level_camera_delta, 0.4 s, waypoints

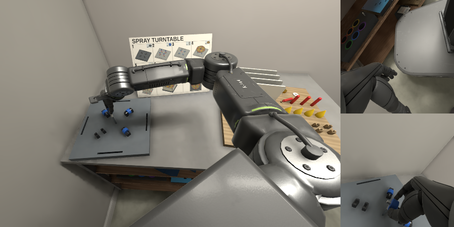R -245 414 347, -20 97 -16, -62 1 78, 12, tips 13 22 104, 13 55 105, 5 38 53, -8 36 47, -18 35 42. L -248 942 -164, -14 89 -44, -27 -46 -84, 81, tips 13 10 103, 18 -89 104, 3 -90 105, -11 -90 102, -24 -88 86. Base. Head -32 52. Camera 1374, 0 79 62, 100 0 0

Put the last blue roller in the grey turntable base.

R442559451500478501488t501510498i502488497m500500500r500500500l500500500 L500500500 B500500500
